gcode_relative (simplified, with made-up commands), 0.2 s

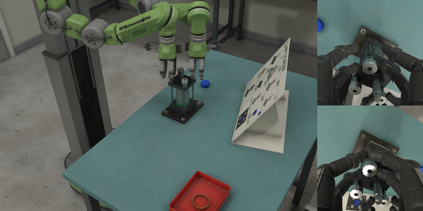R 529 -33 188, 0 -1 -100, -45 89 -1, 0, tips 19 -10 143, 18 5 141, -18 17 145, -18 -18 146. L 619 43 187, 0 0 -100, 45 -89 0, 34, tips 18 25 147, 18 -25 147, -18 -26 147, -18 26 147. Base. Camera 1224 -984 935, -49 62 -61, 81 59 -5

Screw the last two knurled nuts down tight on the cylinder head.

T1 G91 G1 X2.6 Y-4.2 Z0.5 A0.0 B-0.1 C16.6 S30.1
T1 M100 (thumb) 0.0 -7.2 1.1
T1 M100 (index) 0.0 9.2 1.7
T1 M100 (middle) 0.0 10.7 2.9
T1 M100 (ring) 0.0 -10.9 2.6
T2 G91 G1 X-4.1 Y3.4 Z0.9 A0.2 B0.0 C16.6 S34.3
M100 (base) -0.2 -0.1 -0.1
